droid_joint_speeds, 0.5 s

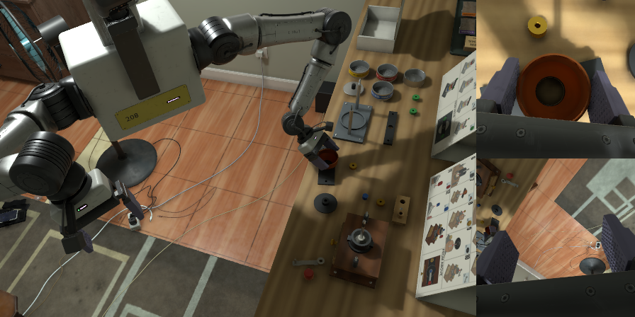R joints 110 40 -78 97 -75 98 60, 521 -168 587, 18 19 -96, 4 -98 -18, 94. L joints -5 79 -68 122 -29 -70 -49, 245 473 50, 65 41 -64, 54 -84 0, 74. Torso joints 431. Camera 981 -41 1202, -60 17 -78, 42 90 -14

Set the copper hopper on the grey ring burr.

[0.00, 0.00, 0.00, 0.00, 0.00, 0.00, 0.00, 0.00, 0.03, 0.08, 0.03, 0.12, 0.07, -0.02, -0.05, 0.32, 0.000]
